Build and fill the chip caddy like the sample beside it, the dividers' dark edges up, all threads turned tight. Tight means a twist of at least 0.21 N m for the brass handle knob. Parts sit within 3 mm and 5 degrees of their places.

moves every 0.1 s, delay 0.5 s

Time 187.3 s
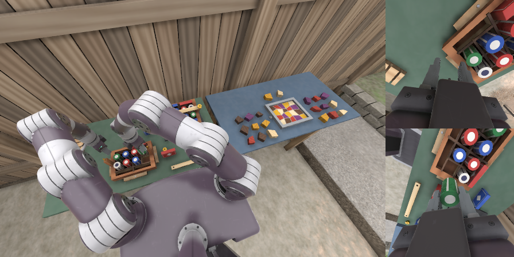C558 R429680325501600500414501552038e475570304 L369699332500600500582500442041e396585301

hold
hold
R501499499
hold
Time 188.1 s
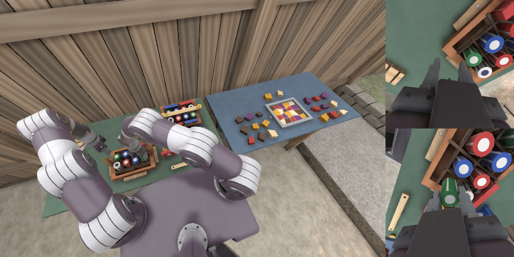C558 R426700323500600500411500546038e467588305 L369699332500600500582500442041e396585301

R501517499
R502516499
R502513499
R501510500
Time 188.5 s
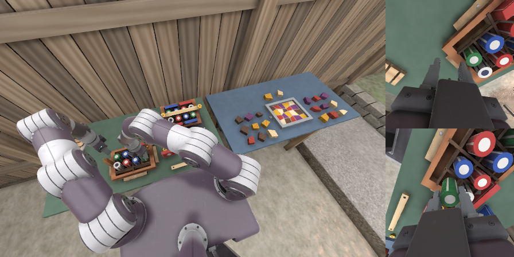C558 R426701323501600500411501546038e467589305 L369699332500600500582500442041e396585301

R501508499
R501504499
R501502499500500500510
R501500500500500500506
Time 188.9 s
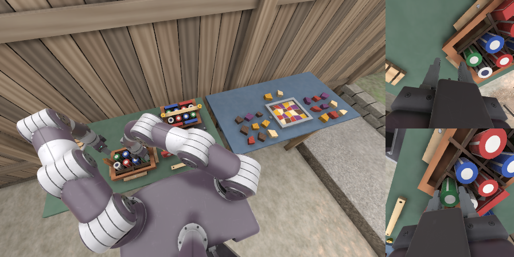C558 R426709323501600499411501546038e466596306 L369699332500600500582500442041e396585301

hold
hold
hold
hold
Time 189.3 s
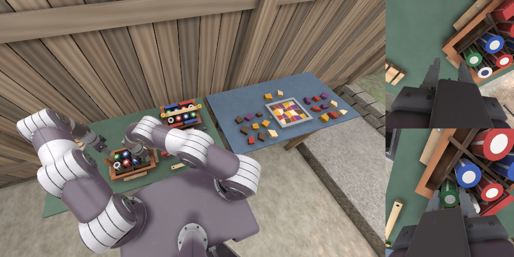C558 R426712323501600499411501546039e465599306 L369699332500600500582500442041e396585301

hold
hold
R502499499
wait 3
R501490499
R502480500
R505466501500501501500
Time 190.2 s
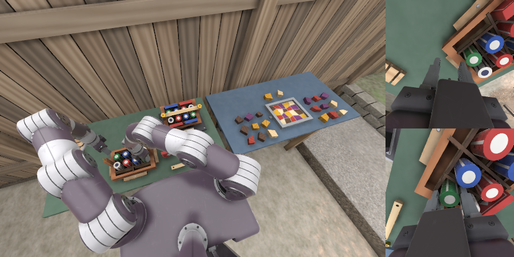C558 R426712323501600499411501546044e465600306 L369699332500600500582500442041e396585301

R509455502500503501500 L502498500
R515448504500505501500 L507498504500502500500
R522451506500507500497 L514499510500504500500
R532463508500510499500 L526500519500507500500
R540479511500513499497 L535500527500509500500
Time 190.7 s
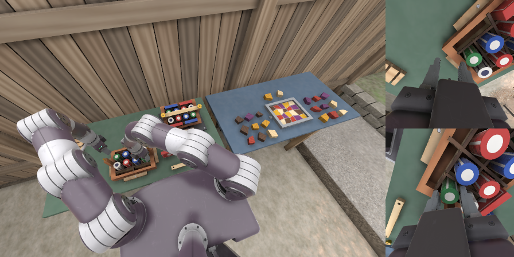C558 R427709323501600499411501546044e466596306 L369699332500600500582500442041e396585301

R548494514500516499500 L540500533500511500500
R553504515499518499500 L542501535501512500500
R554510515499519499500 L542501534501513500500
R554512515500519499500 L542500534501513500500
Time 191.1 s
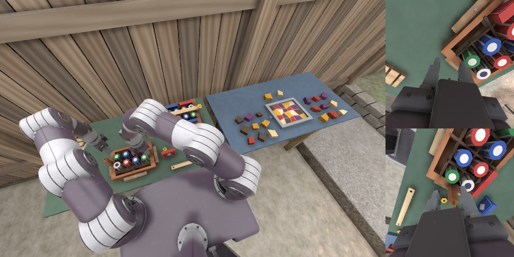C558 R432689325499600500414499552042e472578306 L372699334500600500580500440041e398585303

R554512514501518499500 L542500534500512500500
R554512514501518499500 L542501535500512500500
R554513515500518500500 L542501534501512500500
R555514515500519500500 L542501534501512499500
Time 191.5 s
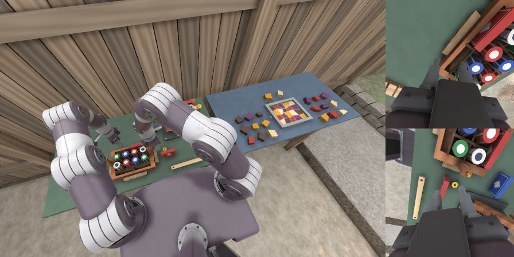C558 R449685331499600500427500569039e481568310 L387700346500600500570500429041e408587311

R554513515500518499500 L540502533501512499500
R553512515500518499500 L536504529501511500500
R554513515500519499500 L526507520501507500500
R553513515501519499500 L514510511501504500500
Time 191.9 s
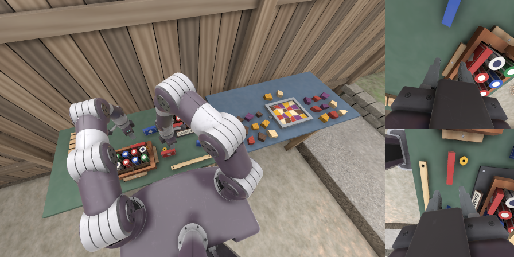C558 R470690337500600500448500585039e490568318 L404701361500600499557500418041e420591318

R552514514501518499500 L505507504
R548515513500516499500
R534515510500512500500
R519514505501506500500
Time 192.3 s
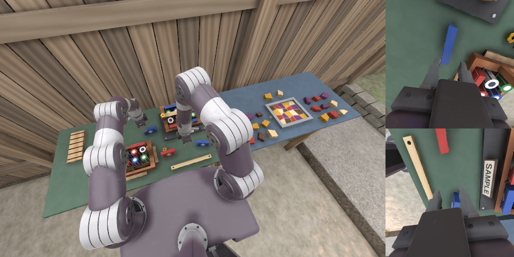C558 R492696343500600499472501596039e502570328 L420702375500600500542500409041e430599323

R507509502501502500500
R502503500
hold
hold
